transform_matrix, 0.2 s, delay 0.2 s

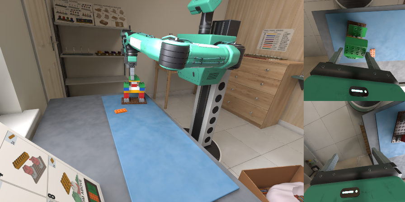R 464 -320 192, 0 -1 -100, 18 98 -1, 110. L 511 -48 174, 0 2 -100, 25 97 2, 73. Base. Camera 777 788 401, -40 -82 -40, -91 42 6
right matrix: -0.983 0.183 0.000 0.464 0.183 0.983 -0.014 -0.320 -0.003 -0.014 -1.000 0.192; gripper: 0.110
left matrix: -0.969 0.248 -0.003 0.511 0.248 0.969 0.018 -0.048 0.008 0.016 -1.000 0.174; gripper: 0.073
base: 0.000 0.000 0.000

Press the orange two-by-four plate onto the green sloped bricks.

right matrix: -0.983 0.184 0.000 0.464 0.184 0.983 -0.016 -0.320 -0.003 -0.015 -1.000 0.192
left matrix: -0.958 0.286 -0.003 0.515 0.286 0.958 0.019 -0.044 0.009 0.017 -1.000 0.216
